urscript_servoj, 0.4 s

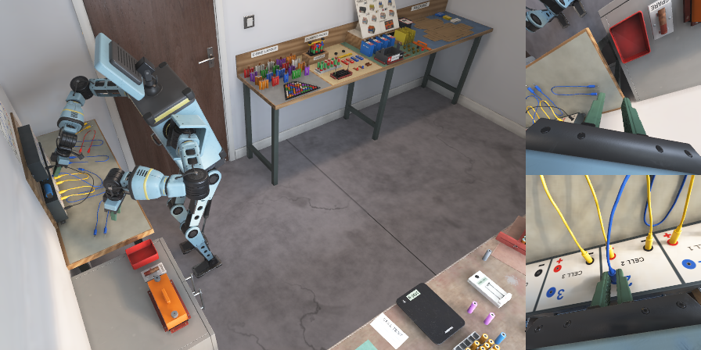R joints 112 37 -117 99 52 -54 81, 600 -198 108, 57 0 -82, 0 100 0, 11. L joints 127 81 -104 120 95 -78 1, 417 377 233, 20 -16 -97, 61 79 0, 30. Torso joints 475. Base. Camera 435 1616 1432, -37 -63 -68, -85 52 -2
servoj([1.9534, 0.6378, -2.0361, 1.7233, 0.9074, -0.9479, 1.4154]) # right
rq_move(229) # right
servoj([2.2176, 1.4159, -1.8224, 2.0875, 1.6612, -1.3603, 0.0118]) # left
rq_move(185) # left
set_torso([0.475])
set_base([0.000, 0.000, 0.0000])

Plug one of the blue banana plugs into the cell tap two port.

servoj([1.9494, 0.6395, -2.0345, 1.7253, 0.8899, -0.9481, 1.4256]) # right
rq_move(255) # right
servoj([2.2167, 1.4147, -1.8230, 2.0859, 1.6614, -1.3596, 0.0114]) # left
